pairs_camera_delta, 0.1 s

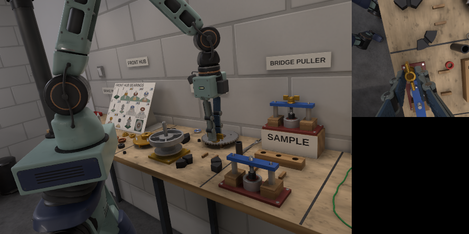R 121 49 754, 13 95 28, 62 -30 72, 21. Base. Camera 436, -14 -95 -27

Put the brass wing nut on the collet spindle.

position x=+42 y=+3 z=-36 rotation rx=+0.2 ry=+2.1 rz=-0.1 grip=-21
